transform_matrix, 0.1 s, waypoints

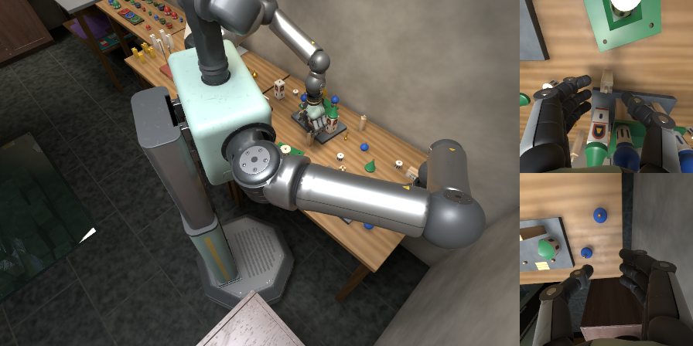R 524 -321 972, 0 0 -100, 36 -93 0, 39, tips 0 -29 145, 23 27 147, 0 28 147, -23 28 146. L 449 185 915, 2 -5 -100, -28 96 -5, 45, tips 0 32 145, 23 -31 147, 0 -30 147, -23 -31 147. Base. Camera -33 -574 1865, 16 54 -82, 93 -36 -5
right matrix: 0.931 0.364 0.005 0.524 0.364 -0.931 0.004 -0.321 0.006 -0.002 -1.000 0.972; gripper: 0.039; thumb: 0.000 -0.029 0.145; index: 0.023 0.027 0.147; middle: 0.000 0.028 0.147; ring: -0.023 0.028 0.146
left matrix: -0.961 -0.278 0.016 0.449 -0.278 0.959 -0.050 0.185 -0.002 -0.052 -0.999 0.915; gripper: 0.045; thumb: 0.000 0.032 0.145; index: 0.023 -0.031 0.147; middle: 0.000 -0.030 0.147; ring: -0.023 -0.031 0.147
base: 0.000 0.000 0.000

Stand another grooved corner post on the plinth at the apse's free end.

right matrix: 0.931 0.364 0.005 0.524 0.364 -0.931 -0.007 -0.321 0.002 0.009 -1.000 0.972; index: 0.023 0.027 0.146
left matrix: -0.964 -0.266 0.016 0.449 -0.266 0.963 -0.050 0.186 -0.002 -0.052 -0.999 0.885; gripper: 0.012; thumb: 0.000 0.015 0.145; index: 0.023 -0.013 0.147; middle: 0.000 -0.013 0.147; ring: -0.023 -0.013 0.147
base: -0.001 0.000 0.000
